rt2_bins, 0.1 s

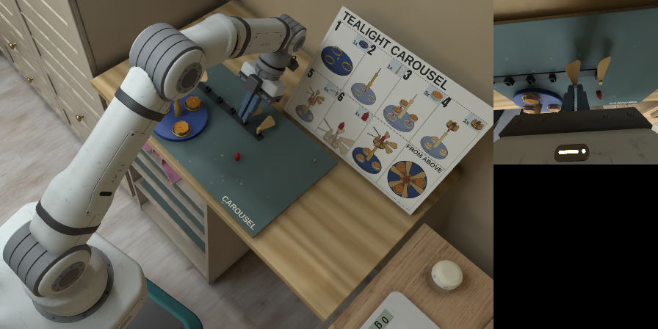R 602 -62 58, -47 11 -88, -21 -98 -1, 5. Camera 3 -403 938, 46 25 -85, 56 -83 7

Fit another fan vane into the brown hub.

0 127 130 140 128 129 123 255
